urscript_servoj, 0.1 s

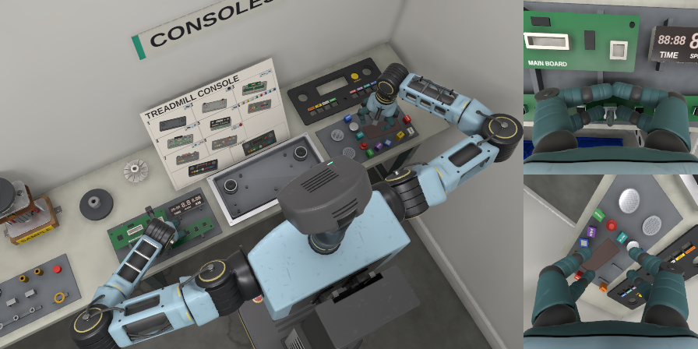R joints 28 94 -39 117 88 -79 -15, 373 -412 133, 0 -1 -100, 76 65 -1, 47, tips 19 -32 131, 19 32 131, -19 32 131, -19 -32 131. L joints 50 87 -87 130 -132 56 -31, 357 325 19, 26 2 -97, 4 -100 -1, 0, tips 19 8 105, 19 -5 101, -19 -15 107, -19 14 108. Torso joints 675. Base. Camera -118 229 1435, 34 -17 -92, -45 -89 0
servoj([0.4847, 1.6325, -0.6737, 2.0378, 1.5284, -1.3827, -0.2661]) # right
rq_move(147) # right
set_thumb([0.019, -0.032, 0.131]) # right
set_index([0.019, 0.032, 0.131]) # right
set_middle([-0.019, 0.032, 0.131]) # right
set_ring([-0.019, -0.032, 0.131]) # right
servoj([0.8770, 1.5153, -1.5198, 2.2644, -2.2969, 0.9708, -0.5481]) # left
rq_move(255) # left
set_thumb([0.019, 0.008, 0.105]) # left
set_index([0.019, -0.005, 0.101]) # left
set_middle([-0.019, -0.015, 0.107]) # left
set_ring([-0.019, 0.014, 0.108]) # left
set_torso([0.675])
set_base([0.000, 0.000, 0.0000])

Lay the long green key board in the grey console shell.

servoj([0.4845, 1.6338, -0.6743, 2.0383, 1.5290, -1.3809, -0.2663]) # right
rq_move(145) # right
set_middle([-0.019, 0.031, 0.131]) # right
servoj([0.8872, 1.5283, -1.5093, 2.2792, -2.2769, 0.9834, -0.5584]) # left
rq_move(240) # left
set_thumb([0.019, 0.012, 0.109]) # left
set_index([0.019, -0.013, 0.109]) # left
set_middle([-0.019, -0.012, 0.109]) # left
set_ring([-0.019, 0.013, 0.109]) # left
